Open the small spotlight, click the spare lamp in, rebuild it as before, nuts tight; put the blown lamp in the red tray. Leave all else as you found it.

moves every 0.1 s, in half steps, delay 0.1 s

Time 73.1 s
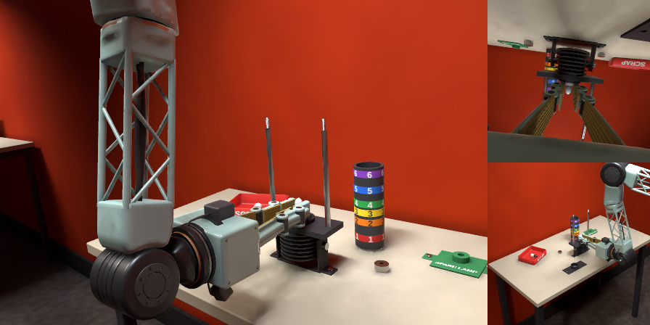C513 R515565429568506573427499568020e464445388

R501508501
R501500501
R501496501
R501494501
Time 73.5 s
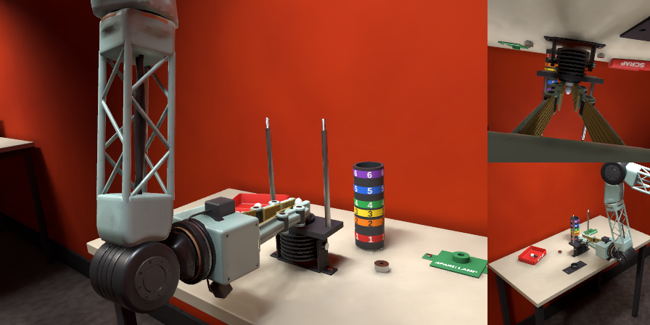C513 R515565429568509573427499568020e464441387

hold
hold
R500494500503500500514
hold
hold
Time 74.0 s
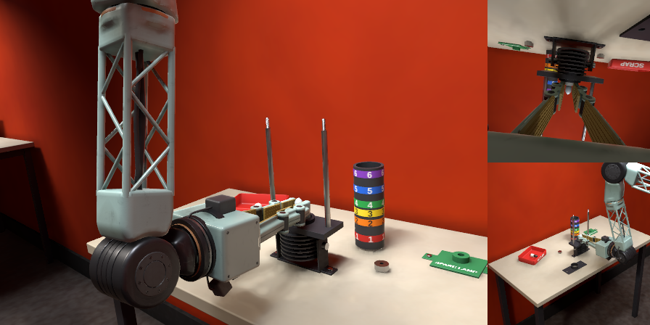C513 R515565429567509573426499568021e464441387

R500500500500500500500
hold
R500502500
R494500494
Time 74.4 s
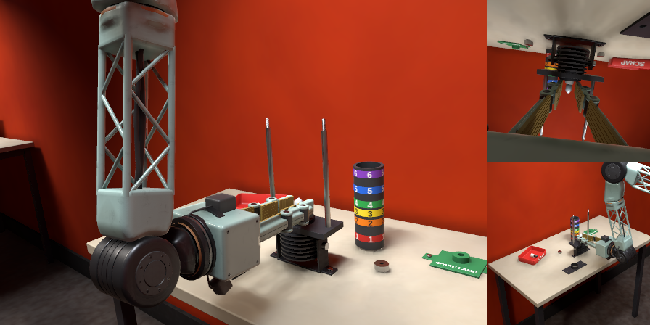C513 R515564429567509573426499568034e464441387

R484496482
R475486465496504501500
R474474447487510504500
R490456435485524507538
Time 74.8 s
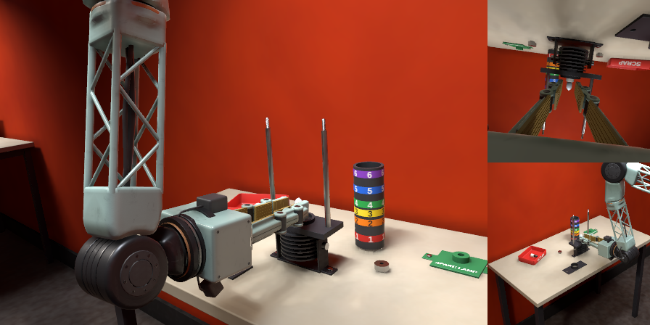C513 R511562423569512571428500569034e460436387

R518438429483538509500
R544424428485550510500
R565412424490560513500
R578408428496570516500
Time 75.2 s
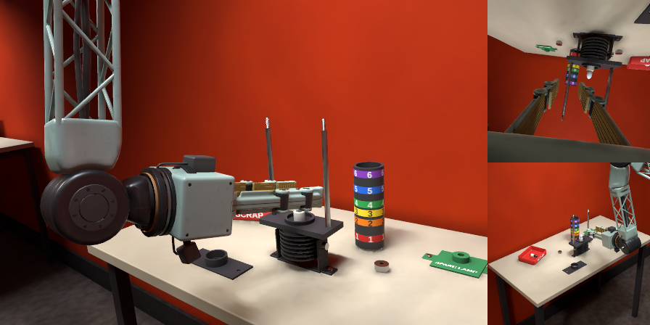C513 R518547408585523548450503587067e449410379

R581414439505576518500
R576422453513576521500
R567436470519574524500
R562448485523572525500
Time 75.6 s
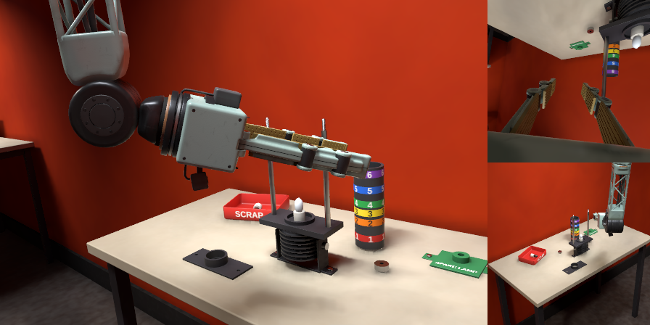C513 R534531397594534504498492600072e447389366

R552462503525566529500
R547474518526560531500
R542482532528552535500
R536492546528546538500
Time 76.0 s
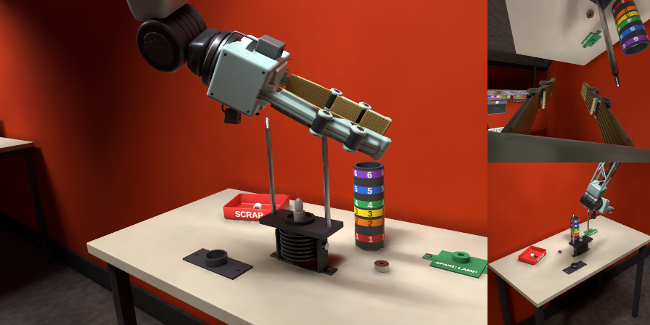C513 R544525400579555473544480588072e455382359

R534498560526538542500
R532504573528532546500
R530510584529522548500
R530514593532514550500
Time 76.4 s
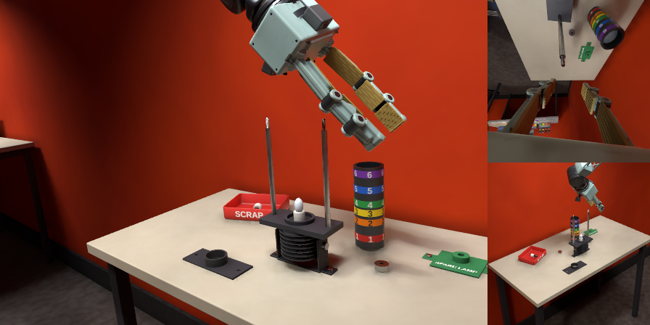C513 R550526415549581468570484569072e468386356

R523520600533504552500
R523528603534496555500
R517540600535488553500
R510556588535482547500
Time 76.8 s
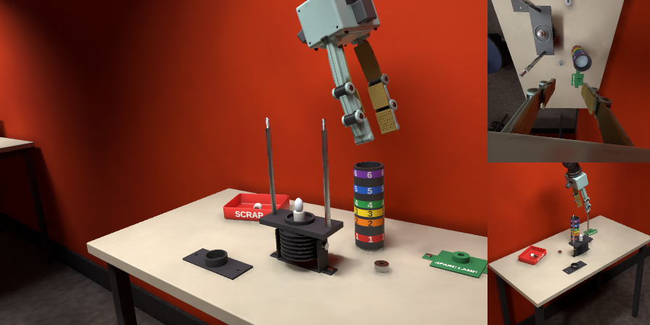C513 R554530436516598486574498567072e485398357

R503562561530482535500
R499552530519488518500
R499534507510494507500
R499518499
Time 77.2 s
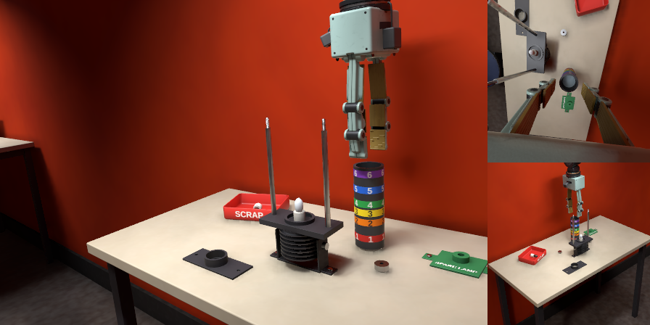C513 R554540445500600499568501573072e494407357

hold
hold
hold
R499518499
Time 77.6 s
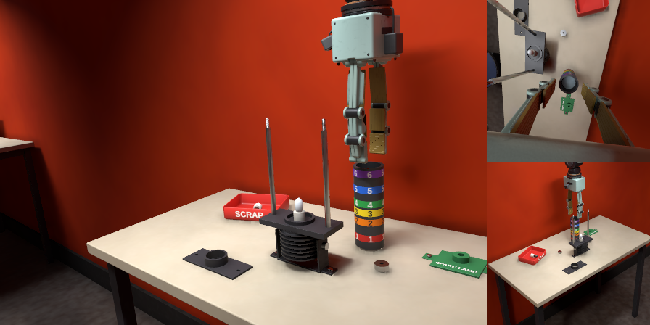C513 R554541445500600500568500574072e494406356

R499538499
R500572500
R500594500
R500612500
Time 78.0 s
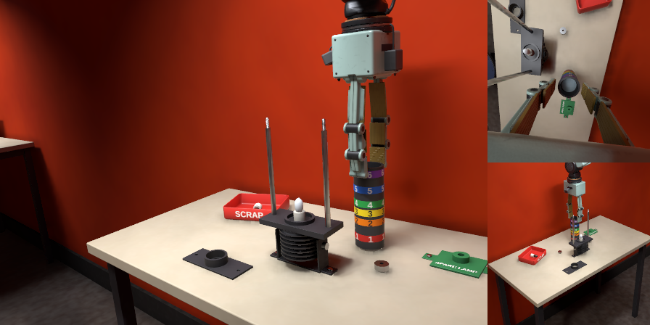C513 R554554444500600499568501574072e496413359

R500610500
R500602500
R500590500
R500564500
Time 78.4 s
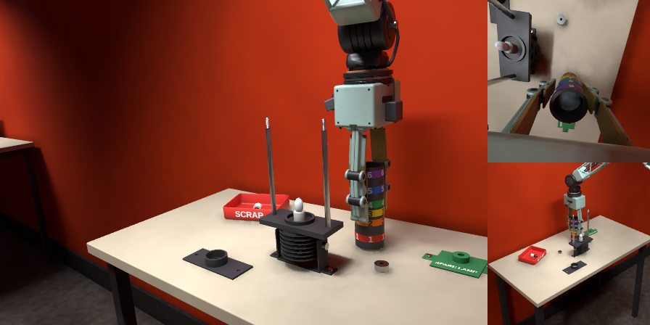C513 R554575444499600499568501574072e499426364

R500538500
R500516500
hold
hold
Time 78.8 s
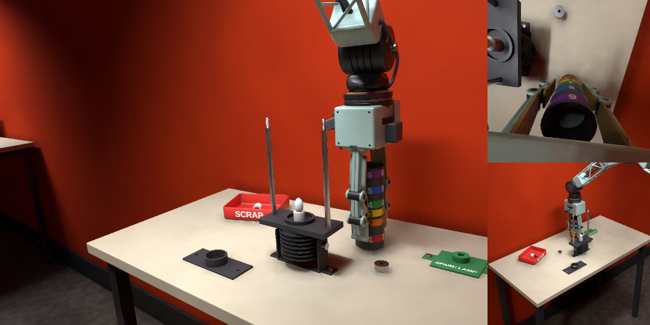C513 R554581444500600500568500574072e500428365

R500498500500500500460
R500500500500500500460
R500500500500500500460
R500500500500500500460
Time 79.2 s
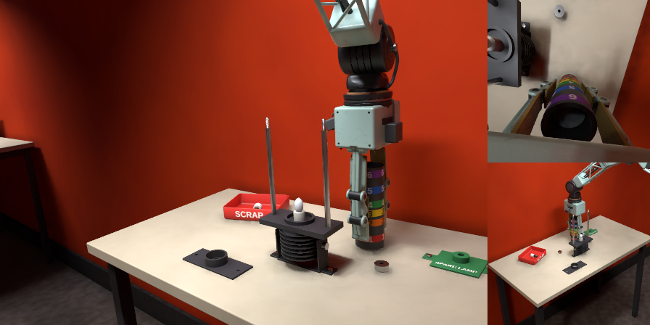C513 R554580444500600500568500574057e500428365

R500500500500500500460
R500500500500500500490
R500500500500500500490
R500500500500500500490
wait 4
R500486500
R500468500
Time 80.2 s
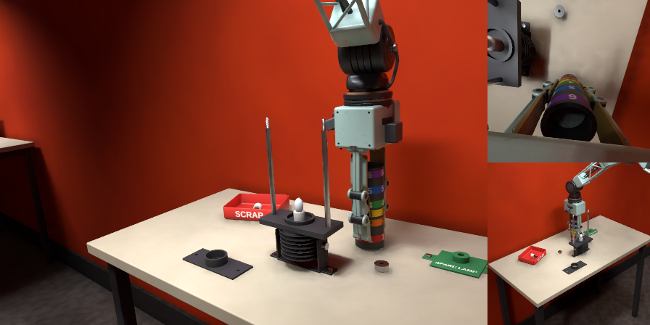C513 R554580444500600500568500574057e500428364

R493436502
R482410502
R469392503
R458386504
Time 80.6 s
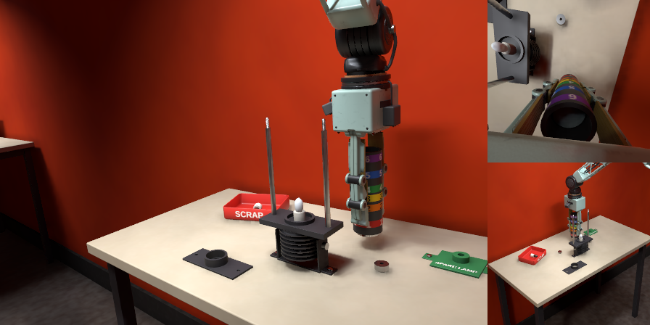C513 R552567445500600501568499574057e496416361

R443392498
R432402490
R420424476
R412450465
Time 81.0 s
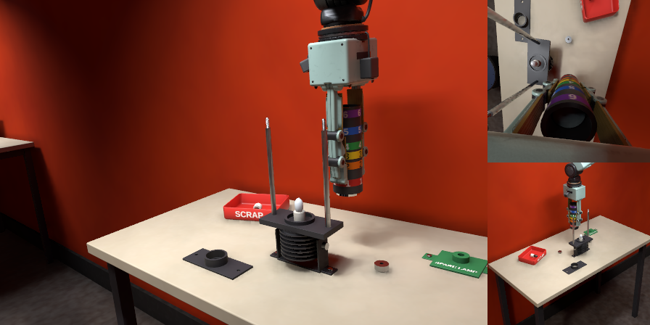C513 R540546444501600501568499573057e485398356

R409478456
R417498456
R434510464
R454514473
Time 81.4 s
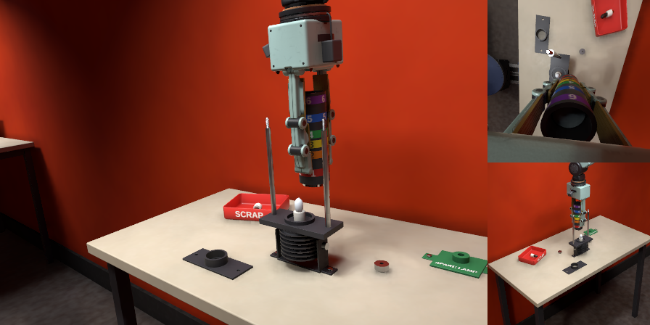C513 R523543435501600501568498574057e476386352

R474518484
R486524492
R494536497
R499546499
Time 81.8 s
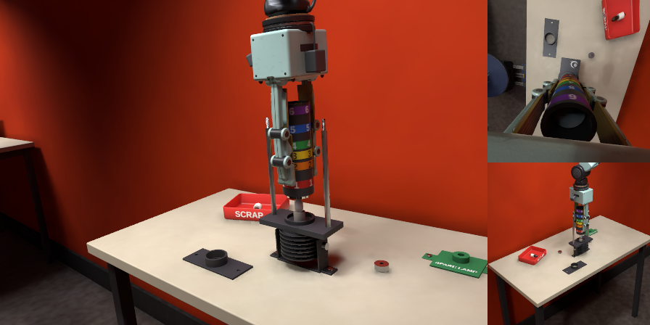C513 R517547432500600500568500574057e475387353

R500542500
R500526500
R500508500
hold
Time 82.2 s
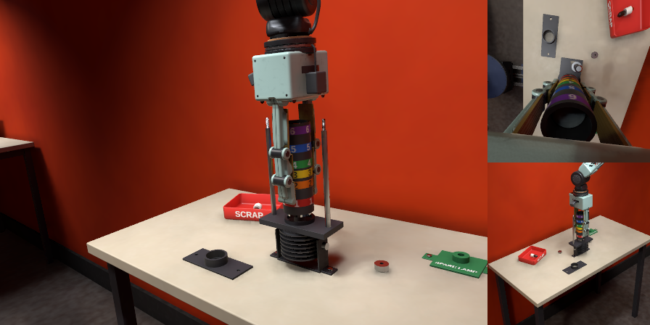C513 R517555432500600500568500574057e477391356

hold
hold
R500504500
R500510500
R500512500
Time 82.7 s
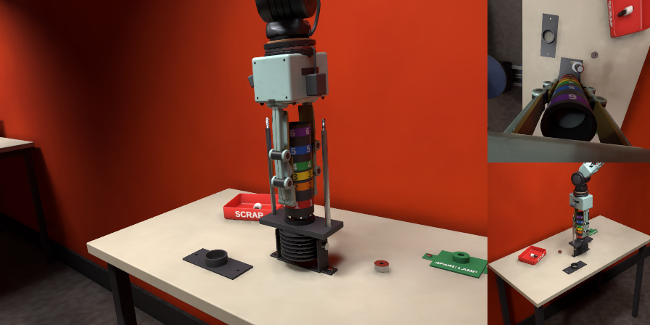C513 R517556432500600500568500574057e477391356

R500510500
hold
hold
hold
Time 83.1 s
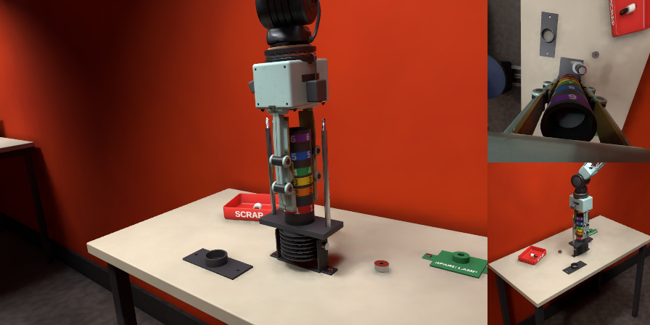C513 R518558432500600500568500574057e477392357

R500502500500500500515
hold
hold
hold
hold
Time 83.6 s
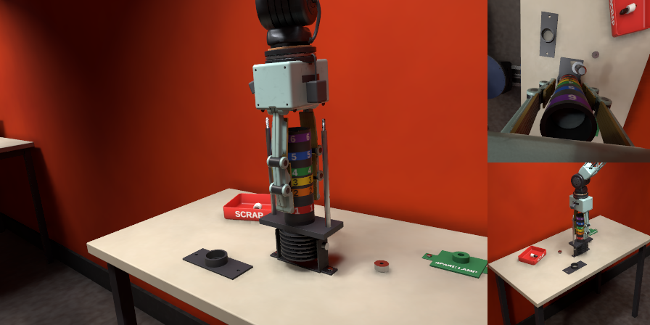C513 R518558432500600500568500574072e477392357

hold
R500490500
R500476500
R500448500
R500420500
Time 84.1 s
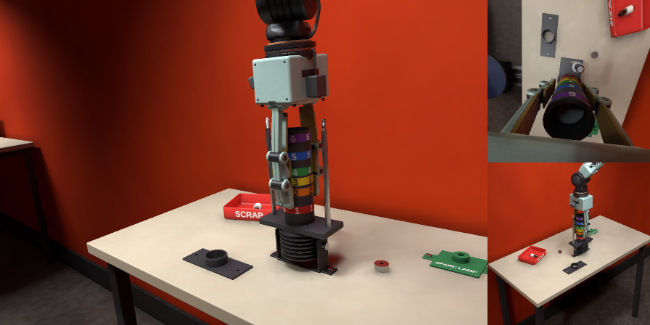C513 R518553432500600500568500574072e476389355

R500392500
R500372500
R499372499
R497384497
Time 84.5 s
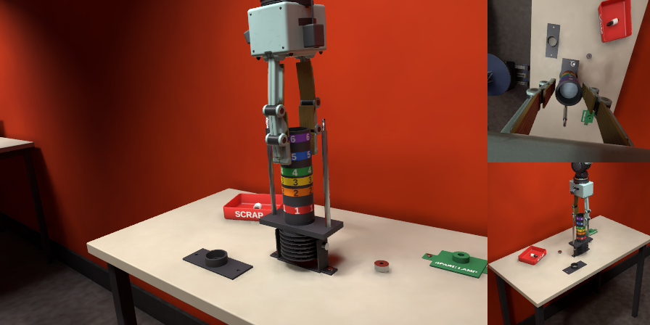C513 R517529432500600501568499574072e471377346

R484414493
R463446484
R430480472499500501490
R400506465
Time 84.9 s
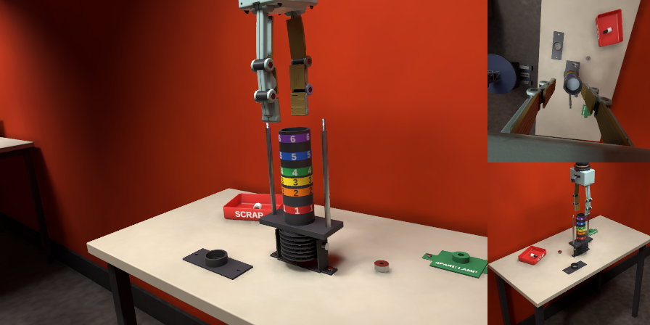C513 R510516429500600501568499574072e465368340

R388534472
R391562495
R407590519
R424608541
